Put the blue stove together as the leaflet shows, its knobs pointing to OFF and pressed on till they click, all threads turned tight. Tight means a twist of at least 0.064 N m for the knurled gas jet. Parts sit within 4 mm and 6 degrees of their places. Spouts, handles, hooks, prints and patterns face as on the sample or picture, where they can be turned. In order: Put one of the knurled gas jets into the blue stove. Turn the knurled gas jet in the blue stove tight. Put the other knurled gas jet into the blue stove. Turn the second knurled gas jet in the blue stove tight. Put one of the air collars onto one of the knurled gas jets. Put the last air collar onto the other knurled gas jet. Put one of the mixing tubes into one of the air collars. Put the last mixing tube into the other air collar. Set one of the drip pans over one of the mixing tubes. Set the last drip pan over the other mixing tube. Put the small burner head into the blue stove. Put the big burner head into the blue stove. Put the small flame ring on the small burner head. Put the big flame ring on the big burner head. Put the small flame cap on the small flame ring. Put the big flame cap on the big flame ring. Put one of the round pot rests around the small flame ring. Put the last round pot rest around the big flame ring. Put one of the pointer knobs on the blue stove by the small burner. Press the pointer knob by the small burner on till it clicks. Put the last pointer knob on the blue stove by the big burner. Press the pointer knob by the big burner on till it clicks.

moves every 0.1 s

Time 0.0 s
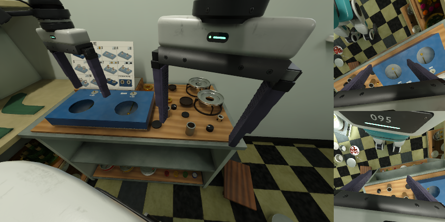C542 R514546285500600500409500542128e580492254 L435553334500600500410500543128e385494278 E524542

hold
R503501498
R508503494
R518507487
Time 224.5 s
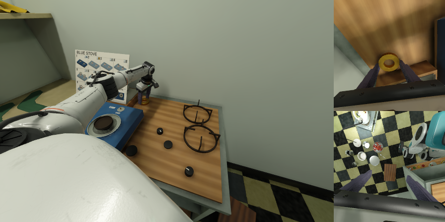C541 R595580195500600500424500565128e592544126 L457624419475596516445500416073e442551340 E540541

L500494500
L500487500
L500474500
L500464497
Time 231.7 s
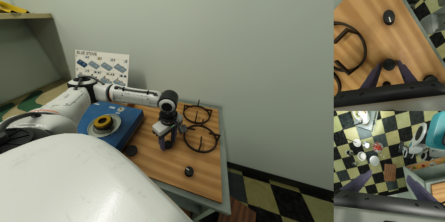C541 R595580195500600500424500565128e592544126 L501625326500600500425500434061e427553337 E540541

L500502500
hold
L500500500500500500460
L500500500500500500460
L500500500500500500460
hold
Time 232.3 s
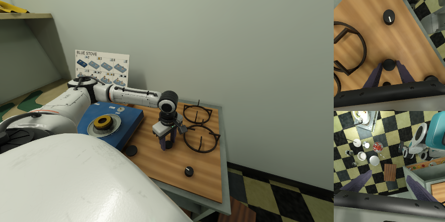C541 R595581195500600500424500565128e592544126 L501625326500600500425500434044e427553336 E540541

L500500500500500500460
L500500500500500500490
L500500500500500500490
L500500500500500500490
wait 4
L500494500
L500485500
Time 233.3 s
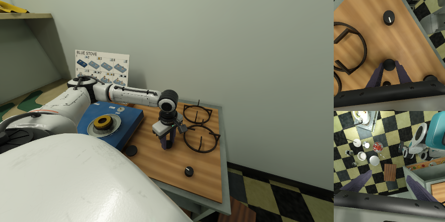C541 R595580195500600500424500565128e592544126 L501623326500600500425500434043e427553336 E540541

L500472500
L500460500
L497453501e499481502
L490453503e494479500
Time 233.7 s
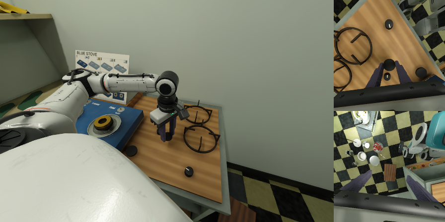C541 R595581195500600500424500565128e591544126 L500605326500600500425501434043e426548337 E540541

L474463506
L459476510
L452486513
L449492513
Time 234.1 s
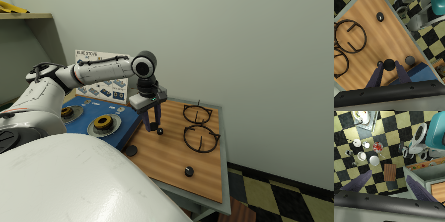C541 R595581195500600500424500565128e592544126 L482595331501600500425501434043e410541330 E540541

L449495513
L449497513
L449497513
L448497513
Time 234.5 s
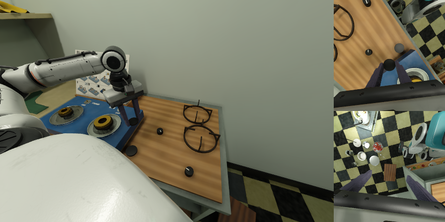C541 R595581195500600500424500565128e592544126 L462594336501600500425501434043e391537314 E540541

L448497513e472496461
L449497514e478498464
L449497514
L449498513
